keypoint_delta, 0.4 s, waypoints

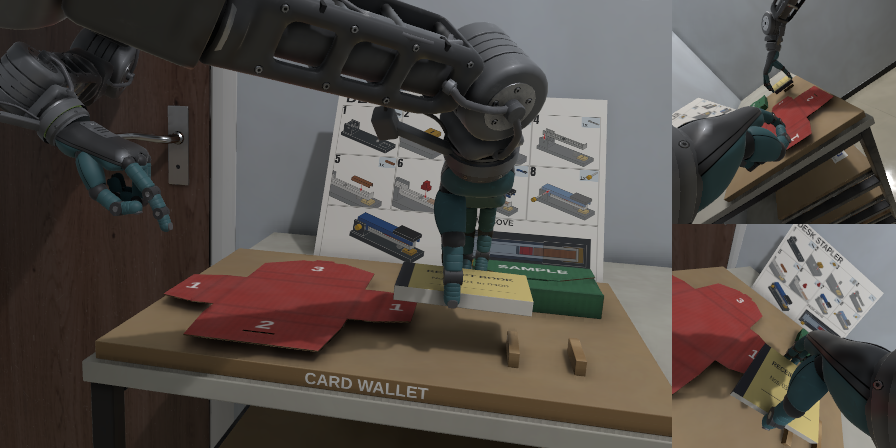R 127 190 656, 1 100 0, 19 0 98, 85, tips 16 -3 125, 21 97 125, 4 97 125, -13 97 121. L -250 184 802, 20 98 -5, -95 20 22, 0, tips 33 -78 94, 29 -110 121, 5 -40 63, -10 -38 59. Base. Camera 276, 1 21 98, 100 -4 0

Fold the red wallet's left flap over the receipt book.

R391501557500500515498500485t500521501i500488501m500494500r500496501 L500500500501500500501500500t500499500i500499500m500500500r500500500 B500500500
